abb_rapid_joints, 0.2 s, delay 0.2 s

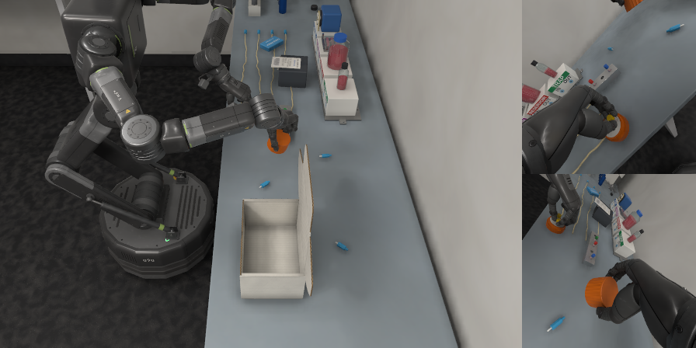R joints 71 59 -61 80 107 -68 -57, 540 -323 150, 12 2 -99, 38 92 7, 55, tips 15 12 124, 24 83 125, 6 81 125, -10 43 56, -22 42 51. L joints 89 8 -110 109 -140 75 -80, 410 -79 51, 3 -1 -100, -97 25 -3, 5, tips 15 -36 125, 24 -54 126, 6 -59 125, -10 -43 56, -22 -42 51. Torso joints 287. Base. Camera 476 -1303 1018, 1 69 -72, 100 0 0
T_ROB_R: MoveAbsJ [70.6,59.3,-61.4,79.8,106.7,-67.6,-56.8], vmax, fine, tool0;
T_ROB_R: g_MoveTo 54.5;
T_ROB_R: Set_thumb [14.7,12.3,124.3];
T_ROB_R: Set_index [23.7,82.7,125.4];
T_ROB_R: Set_middle [5.9,80.9,125.2];
T_ROB_R: Set_ring [-9.9,43.2,55.7];
T_ROB_R: Set_little [-21.6,41.6,51.4];
T_ROB_L: MoveAbsJ [89.3,8.1,-109.6,108.5,-140.2,74.7,-79.6], vmax, fine, tool0;
T_ROB_L: g_MoveTo 5.3;
T_ROB_L: Set_thumb [14.7,-36.2,124.5];
T_ROB_L: Set_index [24.4,-54.4,125.7];
T_ROB_L: Set_middle [5.6,-58.6,125.0];
T_ROB_L: Set_ring [-10.4,-43.1,55.8];
T_ROB_L: Set_little [-21.9,-41.9,50.9];
Set_torso [286.6];
Set_base [0.0,0.0,0.0];

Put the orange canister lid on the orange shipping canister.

T_ROB_R: MoveAbsJ [69.1,52.5,-60.3,72.7,113.8,-77.5,-91.6], vmax, fine, tool0;
T_ROB_R: g_MoveTo 39.8;
T_ROB_R: Set_thumb [16.2,34.2,121.2];
T_ROB_R: Set_index [22.7,71.6,124.5];
T_ROB_R: Set_middle [5.9,69.7,122.5];
T_ROB_R: Set_ring [-10.1,43.5,55.4];
T_ROB_R: Set_little [-21.2,41.6,51.4];
T_ROB_L: MoveAbsJ [89.8,8.3,-109.2,108.9,-139.6,74.9,-79.8], vmax, fine, tool0;
T_ROB_L: g_MoveTo 14.2;
T_ROB_L: Set_thumb [14.7,-31.4,124.5];
T_ROB_L: Set_index [24.3,-61.2,125.6];
T_ROB_L: Set_middle [5.6,-64.1,124.9];
T_ROB_L: Set_ring [-10.5,-42.3,57.7];
T_ROB_L: Set_little [-21.2,-41.0,51.6];
